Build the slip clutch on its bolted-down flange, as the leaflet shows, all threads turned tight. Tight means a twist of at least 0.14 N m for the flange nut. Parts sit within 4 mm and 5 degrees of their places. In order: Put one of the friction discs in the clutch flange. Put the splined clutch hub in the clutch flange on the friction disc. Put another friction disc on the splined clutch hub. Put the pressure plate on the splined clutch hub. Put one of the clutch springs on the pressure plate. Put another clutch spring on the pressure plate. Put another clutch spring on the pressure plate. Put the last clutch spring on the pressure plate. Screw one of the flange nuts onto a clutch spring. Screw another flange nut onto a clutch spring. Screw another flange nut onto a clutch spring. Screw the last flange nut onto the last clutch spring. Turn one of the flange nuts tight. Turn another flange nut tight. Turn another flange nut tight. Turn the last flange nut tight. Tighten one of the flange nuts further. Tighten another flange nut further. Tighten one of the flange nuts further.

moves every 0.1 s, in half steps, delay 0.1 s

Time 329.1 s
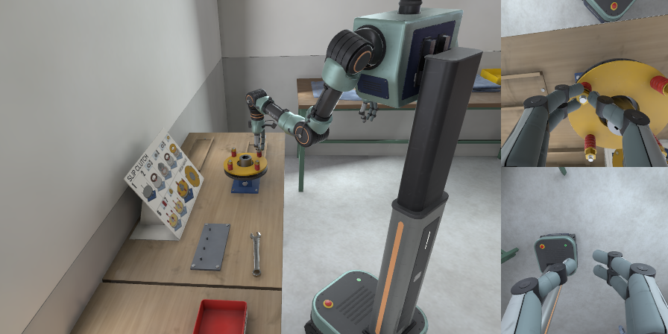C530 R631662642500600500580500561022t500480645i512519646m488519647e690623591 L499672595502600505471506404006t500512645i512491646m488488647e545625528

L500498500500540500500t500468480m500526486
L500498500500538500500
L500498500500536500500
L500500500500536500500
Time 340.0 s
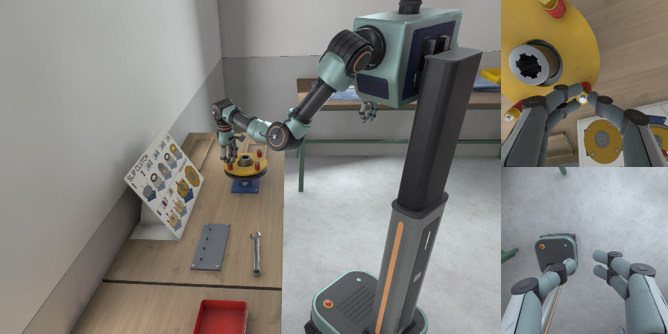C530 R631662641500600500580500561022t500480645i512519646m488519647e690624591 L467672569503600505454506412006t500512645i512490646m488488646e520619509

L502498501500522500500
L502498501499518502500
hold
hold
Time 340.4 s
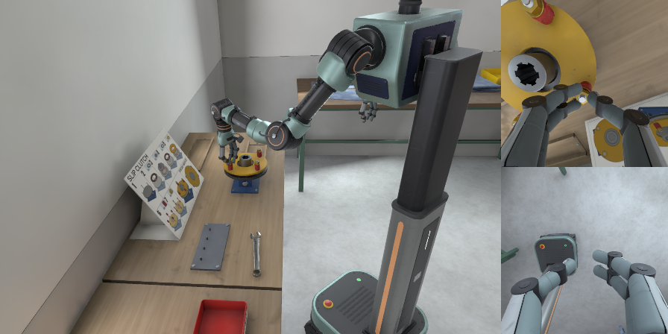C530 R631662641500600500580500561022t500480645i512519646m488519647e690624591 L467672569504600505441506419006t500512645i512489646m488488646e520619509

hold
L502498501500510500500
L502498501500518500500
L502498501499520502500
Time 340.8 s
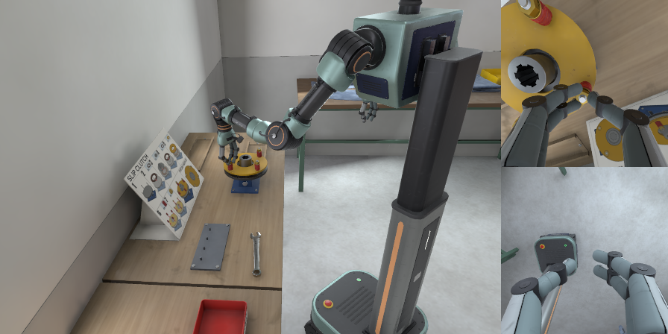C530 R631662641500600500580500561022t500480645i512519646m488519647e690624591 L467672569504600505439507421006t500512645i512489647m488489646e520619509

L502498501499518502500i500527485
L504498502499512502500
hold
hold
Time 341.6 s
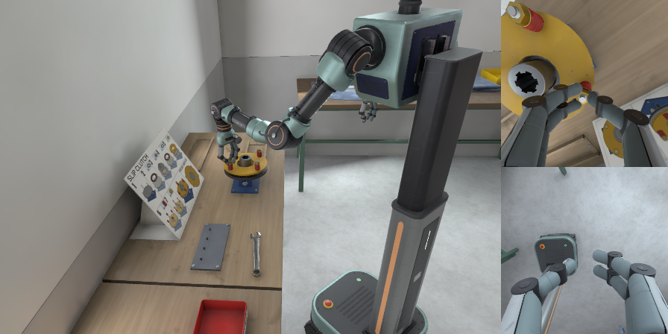C530 R631662641500600500580500561022t500480645i512519646m488519647e690623591 L467672569505600504430506428006t500512645i512489647m488489646e520618510

L502498501500512500500
L502498501500520500500
L502498501499522502500
L504498502499520502500
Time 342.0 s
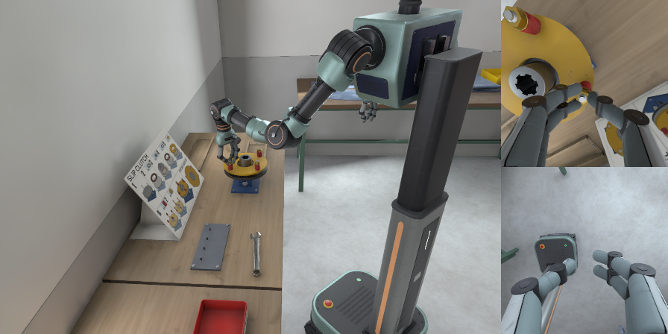C530 R631662641500600500580500561022t500480645i512519646m488519647e690623591 L467672569505600504426507433006t500512645i512489647m488489646e519618510

L504498502499514502500
hold
hold
hold
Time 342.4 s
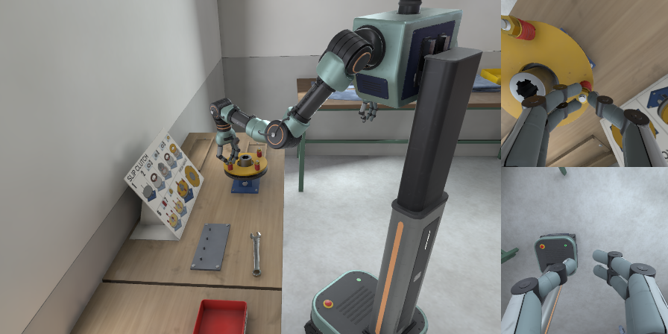C530 R631662641500600500580500561022t500480645i512519646m488519647e690623591 L467672569505600503421506440006t500512645i512488647m488489646e519618511

Lt500469481i500528484
hold
Lt500476487i500522489m500518491
L503498499500504500500t500491496i500508497m500506497
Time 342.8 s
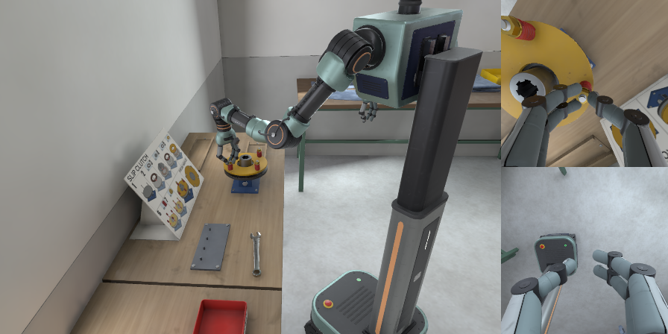C530 R631662641500600500580500561022t500480645i512519646m488519647e690623591 L467672569505600503420506440006t500512645i512488647m488489646e519618511

Lt500501500i500499500m500499500
L504496500t500502500i500498500m500498500
L504494500t500503500i500496500m500497500
L503488499t500503500i500495500m500496500
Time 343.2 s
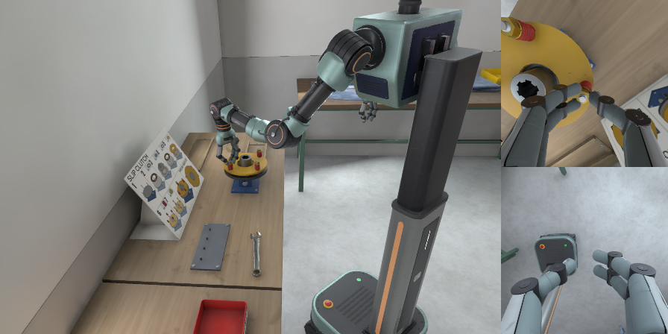C530 R631662642500600500580500561022t500480645i512519646m488519647e690623591 L467672570506600503420506441010t500515645i512488647m488487646e519618511

L501482498500496500500t500508500i500491500m500490500
L500472500500478500500t500509499m500492500
L502470505497458501500t500506500
L506478528496432503500t500502500
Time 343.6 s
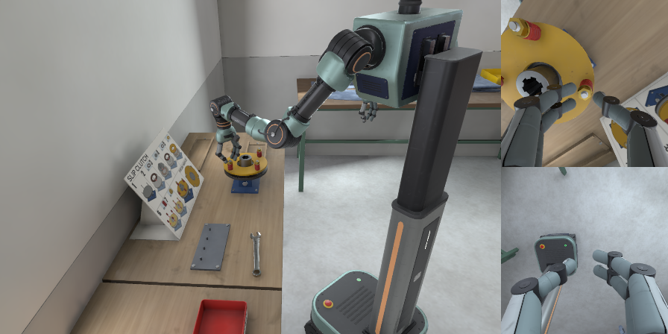C530 R631662642500600500580500561022t500480645i512519646m488519647e690623591 L467669570505600503423506436025t500522645i512480647m488480646e519618510

L509490552496412503500
L513496572498396504500
L513498581498386504500
L513498579500384504500
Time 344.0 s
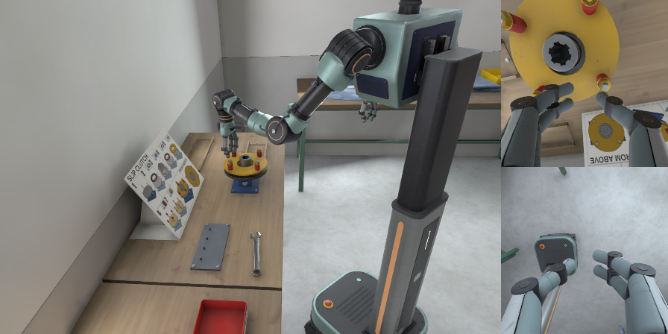C530 R631662641500600500580500561022t500480645i512519646m488519647e690623591 L468666580502600503474504404029t500524645i512478647m488478646e521617520

L513498576502386505500
L511508557503404504500
L509516540504422502500
L504526518504446502500
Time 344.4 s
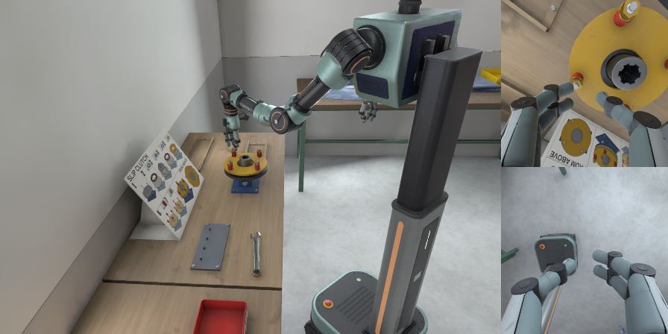C530 R631662642500600500580500561022t500480645i512519646m488519647e690623591 L470667596497600503550504414029t500524645i512478647m488478646e524613533

L502530505502466501500
L499522497502482501500
hold
hold
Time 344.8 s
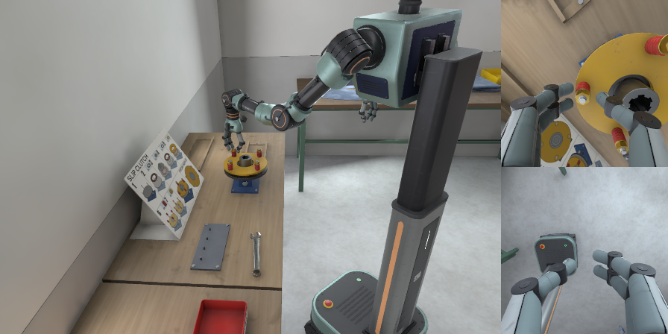C530 R631662642500600500580500561022t500480645i512519646m488519647e690623591 L471673599496600503573505432029t500524645i512478647m488478646e525612536

hold
L502496496500490500500t500495500i500506500m500504500
L501496498500480500500
L503498499500484500500t500495500m500504500
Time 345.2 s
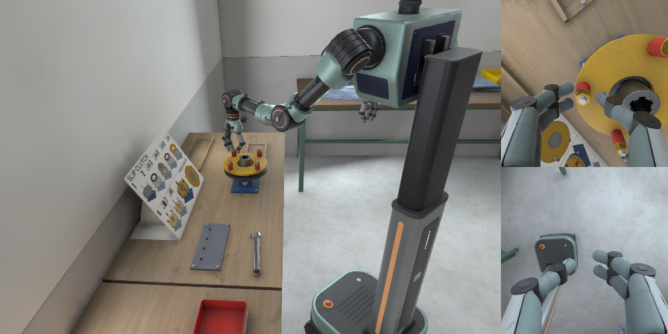C530 R631662642500600500580500561022t500480645i512519646m488519647e690623591 L471673598495600504575506434028t500523645i512479647m488478646e525613535

L503498499500496500500t500495500i500506499m500504500
Lt500495500i500506500m500504500
Lt500495500m500504500
Lt500495500i500505500m500504500
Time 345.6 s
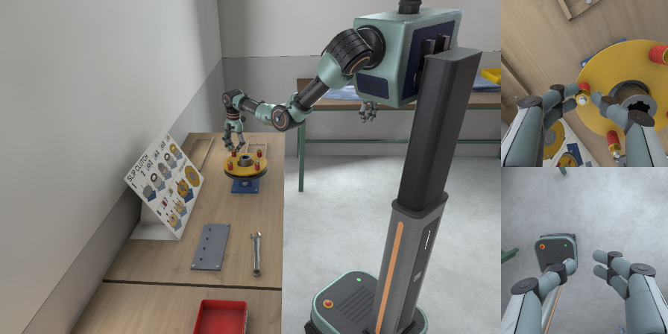C530 R631662642500600500580500561022t500480645i512519646m488519647e690623591 L471673599495600503579506439015t500516645i512486646m488483646e526613536

Lt500501500i500506500m500499500
Lt500498499i500502499m500502499
Lt500493497i500505498m500505498
Lt500491497i500504497m500506498
hold
Li500505497m500506498
L499498497i500506498
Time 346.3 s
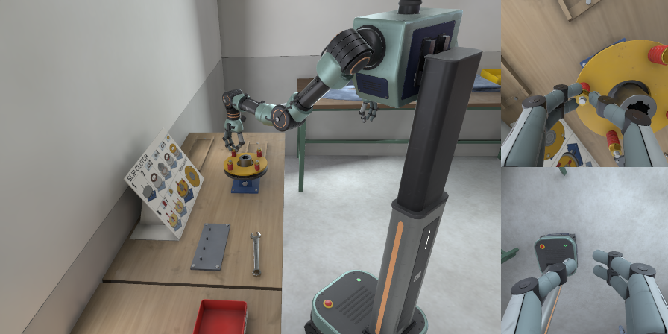C530 R631662642500600500580500561022t500480645i512519646m488519647e690623591 L471673599495600503579506439009t500513645i512489646m488485646e526613536

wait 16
Lt500493497i500504498m500507498
hold
Lt500492497
hold
hold
Li500505498m500507497
hold
Lt500491496m500508497
hold
hold
hold
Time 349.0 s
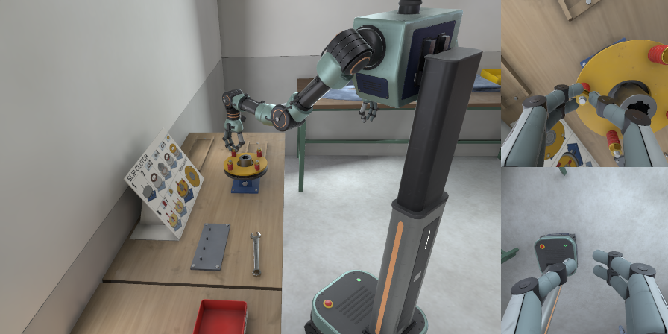C530 R631662642500600500580500561022t500480645i512519646m488519647e690623591 L471673599495600503579506439008t500513645i512490646m488485646e525612536

Li500506498
Lm500508497
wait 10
Lt500487494i500507497m500511496
L499498497500504500500t500477488i500515493m500519492
L499498497500518500500t500470481i500522488m500525487
L499498497500530500500t500470481m500526487
